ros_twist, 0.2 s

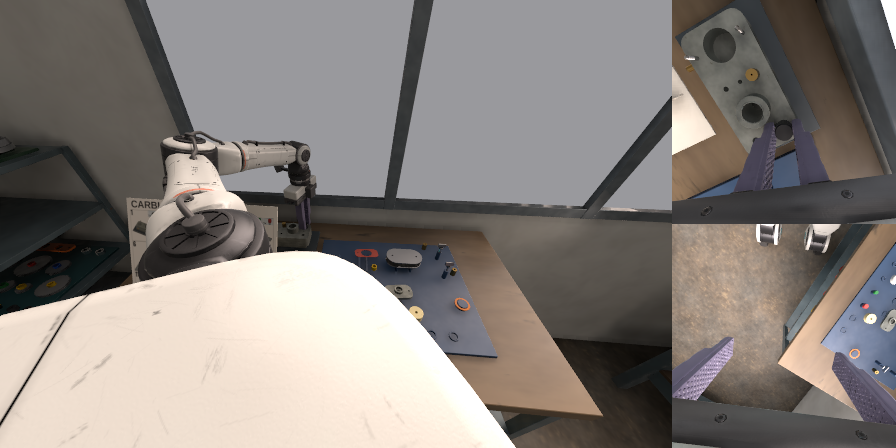R 441 5 423, 0 0 -100, 0 100 0, 128. L 215 726 85, 0 0 -100, 69 72 0, 22. Base. Head 70 38. Camera 100 81 585, 27 74 -61, 94 -34 0

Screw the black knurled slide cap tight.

right_twist: {linear: {x: 0.000, y: 0.000, z: 0.000}, angular: {x: 0.00, y: 0.00, z: 0.00}}
right_gripper: {position: 0.128}
left_twist: {linear: {x: 0.003, y: 0.000, z: 0.000}, angular: {x: 0.00, y: 0.00, z: 0.00}}
left_gripper: {position: 0.026}
cmd_vel: {linear: {x: 0.000, y: 0.000}, angular: {z: 0.00}}
head: {pan: 0.00, tilt: 0.00}
